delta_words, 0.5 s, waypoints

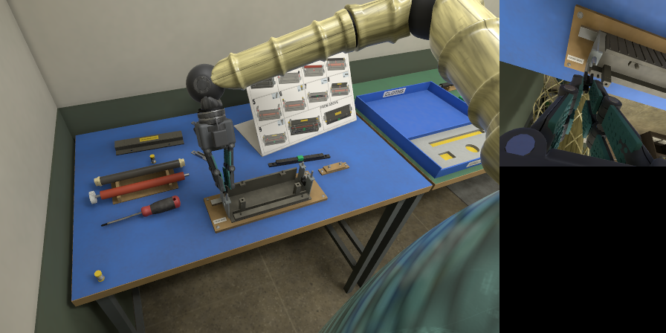R -46 549 520, 18 87 -46, 93 1 38, 11. Base. Camera 671, 2 69 72, 100 -3 0

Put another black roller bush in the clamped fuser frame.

R left 1 down 14 away 2 tipnear 1 close 4 B500500500
